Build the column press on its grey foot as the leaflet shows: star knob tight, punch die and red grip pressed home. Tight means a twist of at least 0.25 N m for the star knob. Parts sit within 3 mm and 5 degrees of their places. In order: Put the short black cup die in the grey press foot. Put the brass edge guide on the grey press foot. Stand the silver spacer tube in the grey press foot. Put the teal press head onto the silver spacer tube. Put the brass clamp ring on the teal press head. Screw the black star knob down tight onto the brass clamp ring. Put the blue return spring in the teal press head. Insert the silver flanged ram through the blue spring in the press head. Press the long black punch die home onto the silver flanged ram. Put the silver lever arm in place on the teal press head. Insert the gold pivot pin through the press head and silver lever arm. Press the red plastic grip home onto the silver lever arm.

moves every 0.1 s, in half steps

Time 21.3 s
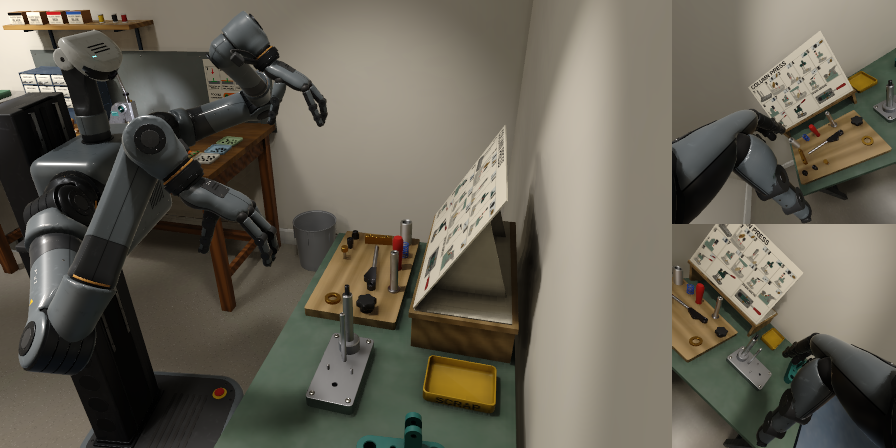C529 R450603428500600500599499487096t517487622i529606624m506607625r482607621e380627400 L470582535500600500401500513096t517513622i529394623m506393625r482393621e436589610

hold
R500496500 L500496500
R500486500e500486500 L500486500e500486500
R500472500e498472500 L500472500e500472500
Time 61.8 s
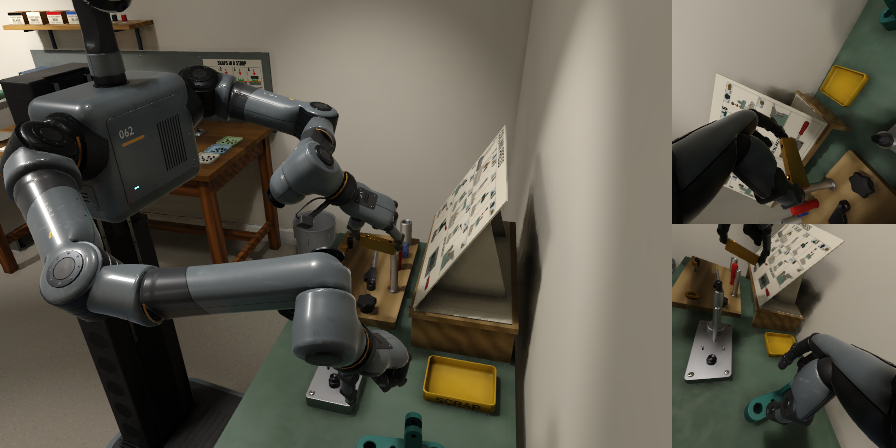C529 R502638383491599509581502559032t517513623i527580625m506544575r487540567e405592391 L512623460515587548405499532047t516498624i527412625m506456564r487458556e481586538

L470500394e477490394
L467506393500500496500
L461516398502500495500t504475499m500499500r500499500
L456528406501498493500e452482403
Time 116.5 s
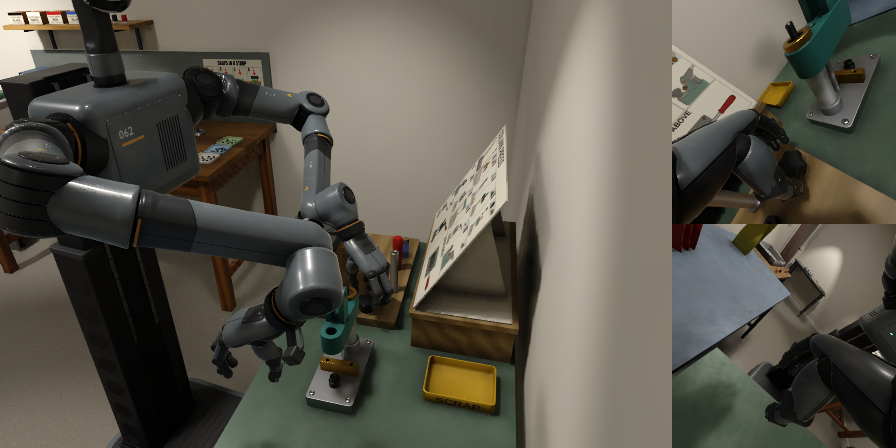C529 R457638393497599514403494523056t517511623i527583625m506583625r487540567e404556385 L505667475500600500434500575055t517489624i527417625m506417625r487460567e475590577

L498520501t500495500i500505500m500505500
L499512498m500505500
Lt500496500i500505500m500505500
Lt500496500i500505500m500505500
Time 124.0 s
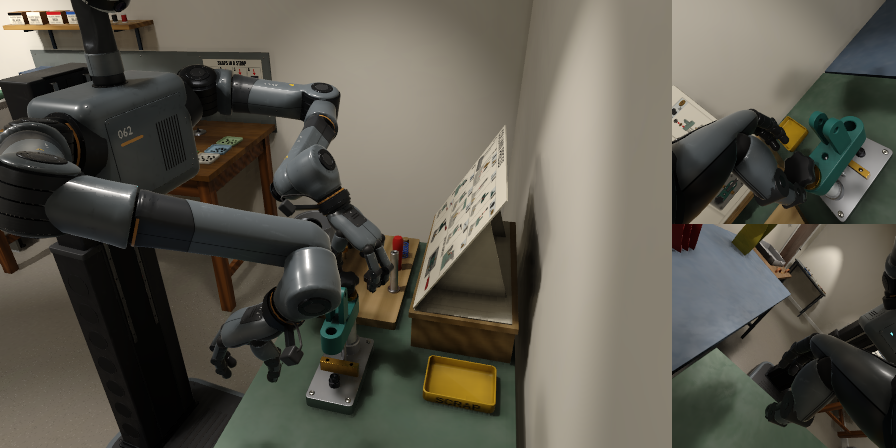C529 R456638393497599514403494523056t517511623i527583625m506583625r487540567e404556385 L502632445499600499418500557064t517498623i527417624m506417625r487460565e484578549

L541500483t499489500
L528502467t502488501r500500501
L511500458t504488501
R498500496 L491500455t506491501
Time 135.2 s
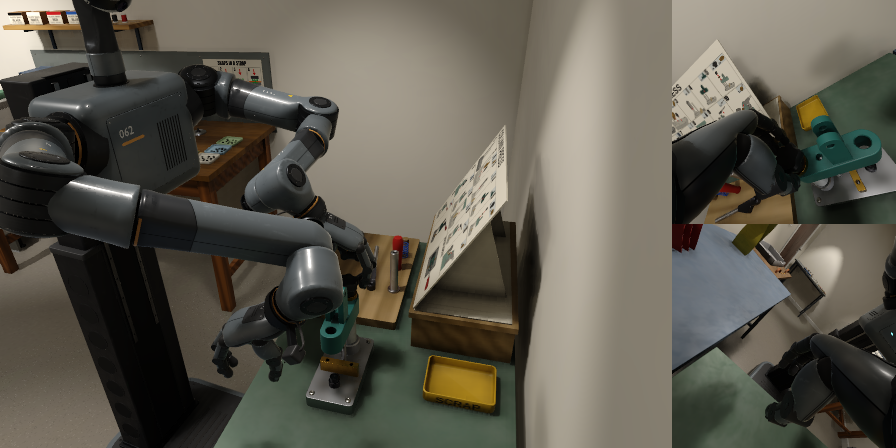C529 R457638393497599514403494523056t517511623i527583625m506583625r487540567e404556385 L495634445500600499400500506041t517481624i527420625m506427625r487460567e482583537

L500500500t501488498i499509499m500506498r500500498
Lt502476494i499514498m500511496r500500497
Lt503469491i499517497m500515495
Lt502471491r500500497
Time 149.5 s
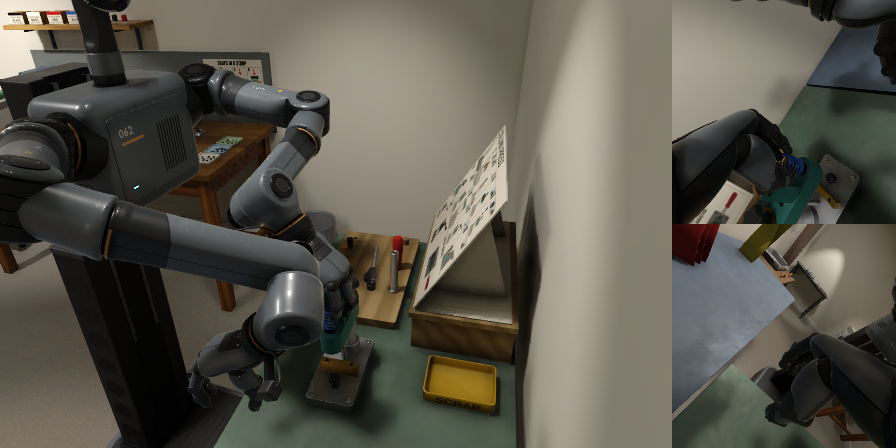C529 R451638379497599514403494523056t517510623i527583625m506583625r487540567e399556383 L487631419508599510422500563018t517472623i525438624m506437624r487458557e478575519

hold
hold
hold
L500502500
L500504500502500499500
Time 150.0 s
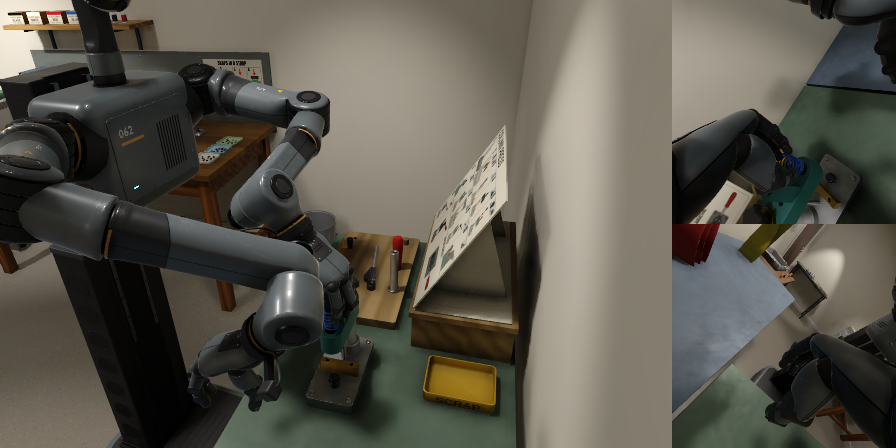C529 R451638379497599514403494523056t517510623i527583625m506583625r487540567e399556383 L488631419508599510422500563018t517472623i525438624m506437624r487458557e478575519

L498506501
L498506501501500497500
L498506501
L497504499
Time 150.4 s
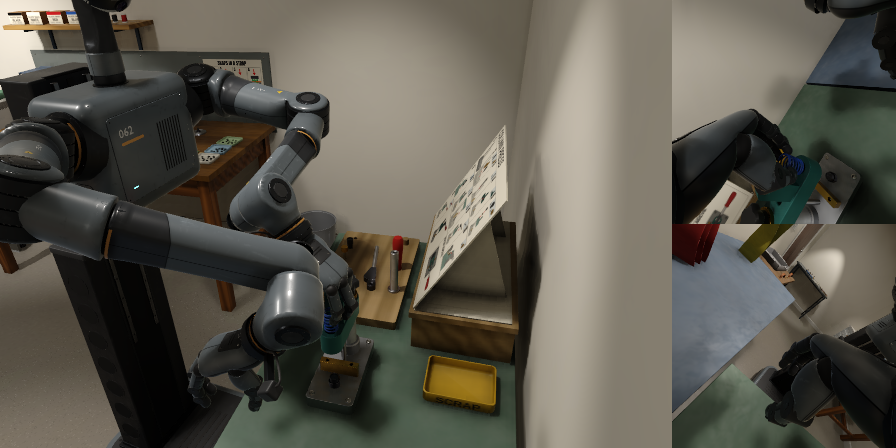C529 R451638379497599514403494523056t517510623i527583625m506583625r487540567e399556383 L487633419509599511422501563018t517472623i525438624m506437624r487458557e478575519

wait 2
L500500500
hold
Lt500493498i500504499r500499499
L501502502t500498500i500501500m500501500r500499500
L501504502t500501500i500499500m500499500r500501500
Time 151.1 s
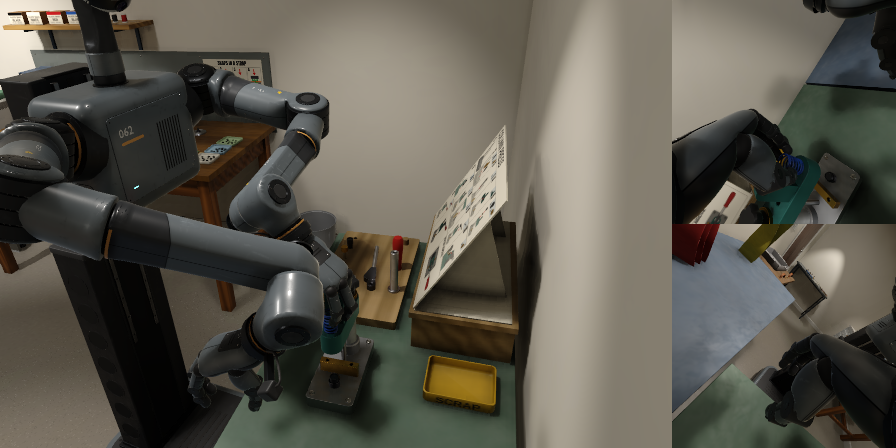C529 R451638379497599514403494523056t517510623i527583625m506583625r487540567e399556383 L487633419509599511422501563019t516472623i525438625m506436624r486457557e478576519

Lt500501500i500499500m500499500r500501501
Lt500502500i500498500m500498500
Lt500502500i500497500m500497500
Lt500505500i501493500m500494500r500500501
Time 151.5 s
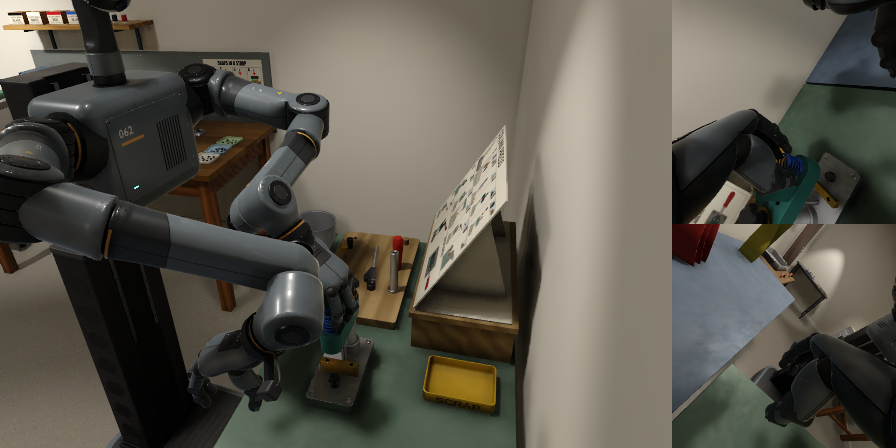C529 R451638379497599514403494523056t517510623i527583625m506583625r487540567e399556383 L487634419509599511422501563024t516475623i525435625m506433624r487458557e478576519

Lt500506500i501491500m500492500r500501505
Lr500502506
Lr500501506
Lr500500504
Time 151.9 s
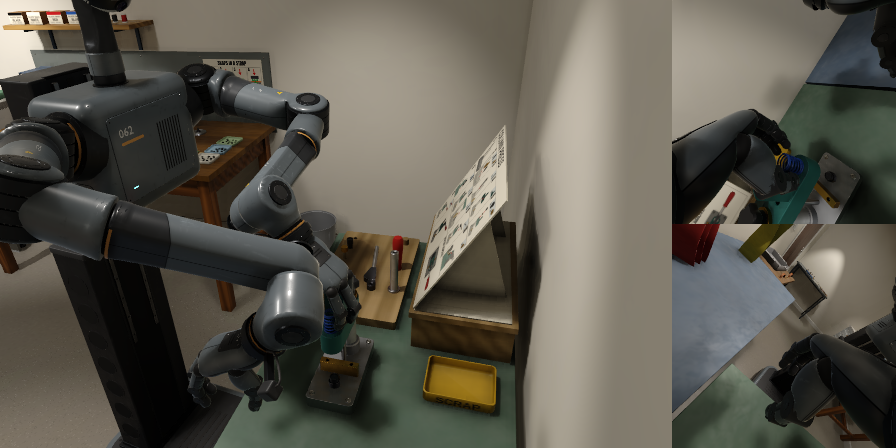C529 R451638379497599514403494523056t517510623i527583625m506583625r487540567e399556383 L487634419509599511422501563037t516480623i526427625m506426625r487460563e478576519

Li500499500r500500503
hold
hold
L498494501
L498488501
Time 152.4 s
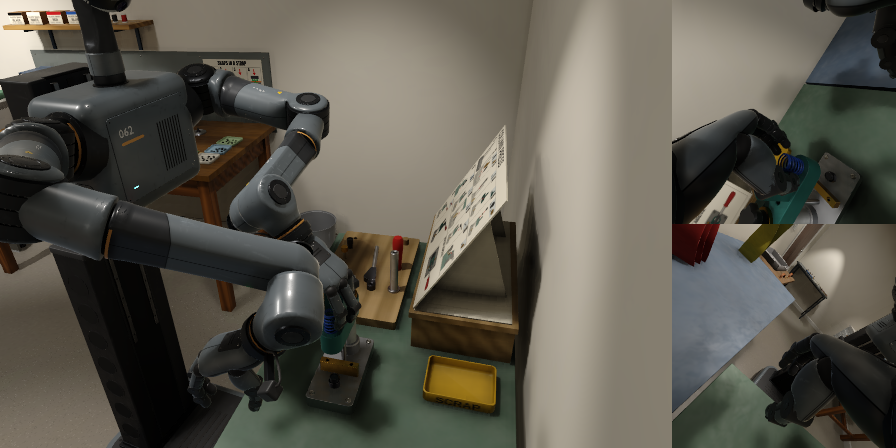C529 R451638379497599514403494523056t517510623i527583625m506583625r487540567e399556383 L487633419509599511422501563038t516481623i526426625m506426625r487460566e478576519

L501476502500498500500
L504464507500496500500t501498500i500502500m500502500
L509450518500488500500t501496500e507472510
L515440528498482501500t500498500
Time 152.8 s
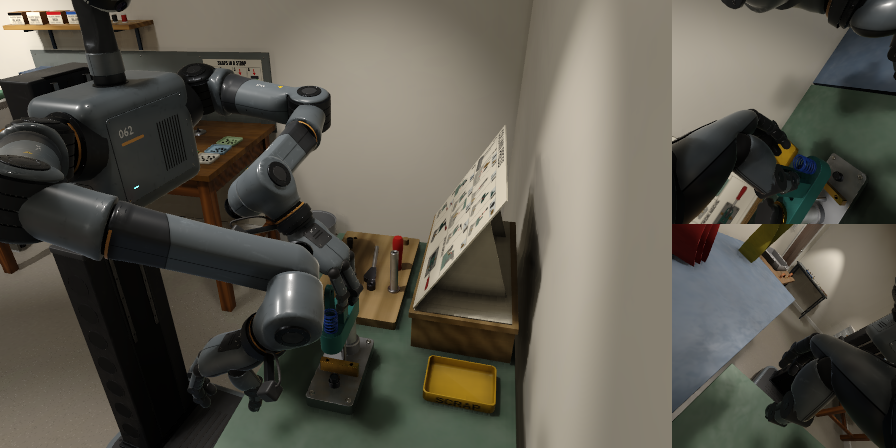C529 R451638379497599514403494523056t517510623i527583625m506583625r487540567e399556383 L489624422509599511418501558034t517478623i526428625m506428624r487460566e479572520

L524440541498474501500t500497500i500502500m500501500
L534450554499468503500t500501500i500501500
L542466561497464504500t500501500
L547484566498462505500i500499500e512494539
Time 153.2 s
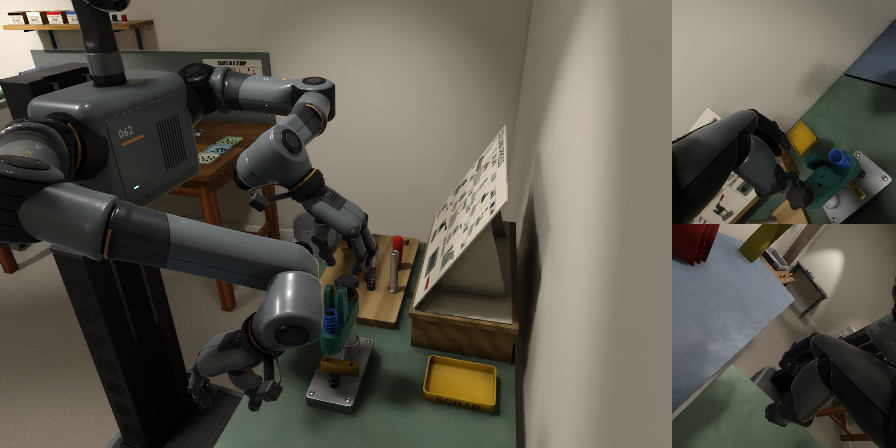C529 R451638379497599514403494523056t517510623i527583625m506583625r487540567e399556383 L496615433504599510407500536033t517478623i526429625m506428624r487460566e482569527

L551502570498460505500e511498542
L552516572498462505500
L550526575498462505500
L548530576497462504500
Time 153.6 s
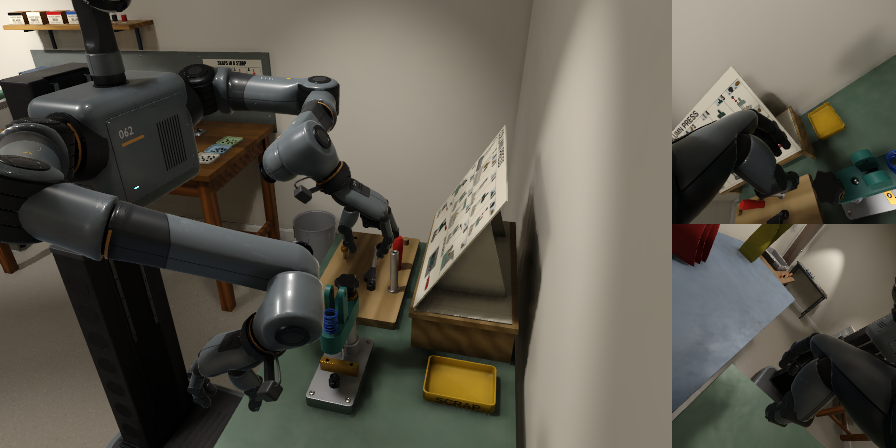C529 R451638379497599514403494523056t517510623i527583625m506583625r487540567e399556383 L507619449497600508400497508034t517479623i526428625m506428624r487460566e484570537

L545532580496462502500
L544532586496462500500e503514555
L538532588496462497500e500510559
L537532589498462496500e497512558
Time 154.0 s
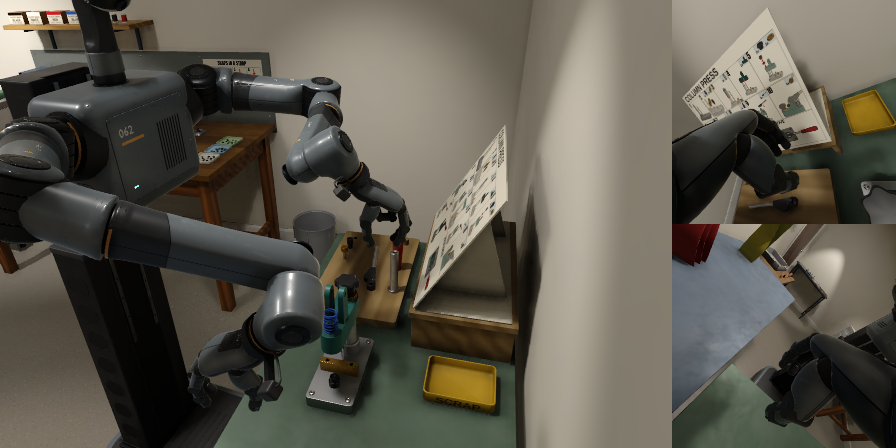C529 R451638379497599514403494523056t517510623i527583625m506583625r487540567e399556383 L516626468496600504402497479034t517479623i526428625m506428624r487460566e484574549

L532534589498462496500e494518553
L529534587498460496500e492518552
L524538578497462495500e491516546
L520542571498466496500e490518537
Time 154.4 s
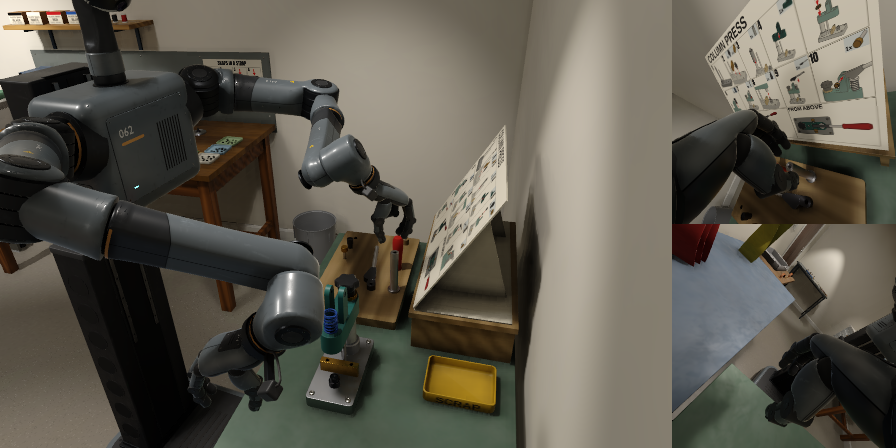C529 R451638379497599514403494523056t517510623i527583625m506583625r487540567e399556383 L522634485498600501412499453034t517479623i526428625m506428624r487460566e483578560

L516540555498474496500e492516527
L512538539499480498500e493514517
L505530522499486498500
L503518510
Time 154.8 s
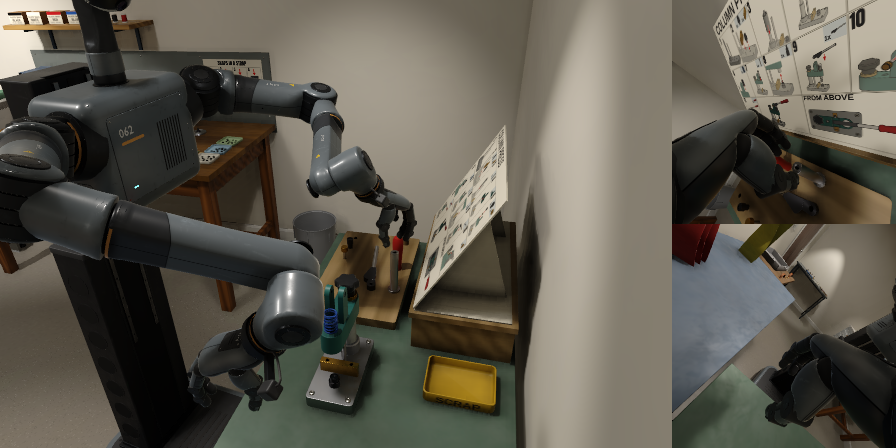C529 R451638379497599514403494523056t517510623i527583625m506583625r487540567e399556383 L524640493500600499419499442034t517479623i526428625m506428624r487460566e481581565

L499508503
L500502500
hold
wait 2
L500504500500498500500
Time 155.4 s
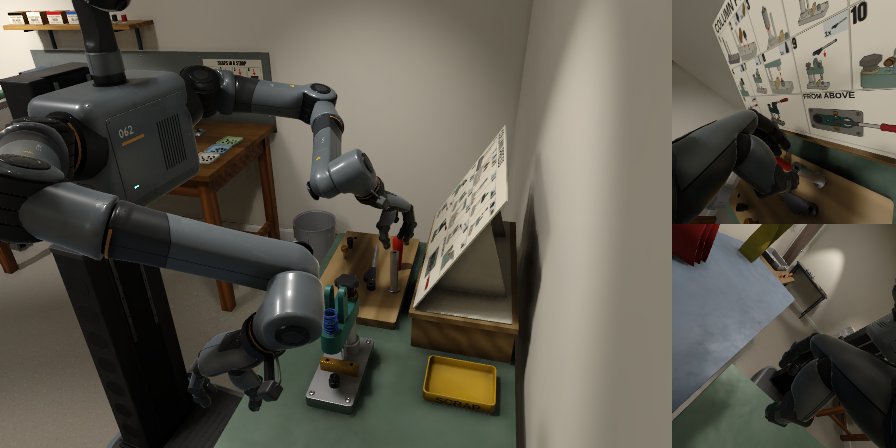C529 R451638379497599514403494523056t517510623i527583625m506583625r487540567e399556383 L524642493500600499419500441034t517479623i526428625m506428624r487460566e481581565

L500512500
L500524500
L501534502
L501546502
